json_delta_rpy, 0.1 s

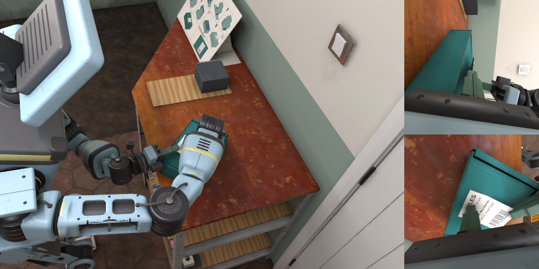R 584 -46 89, 2 21 -98, -98 20 2, 0. L 500 -3 93, 96 25 -11, 16 -17 97, 0. Base. Camera 286 -687 1120, 25 56 -79, 94 -32 8

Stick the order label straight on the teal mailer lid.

{}
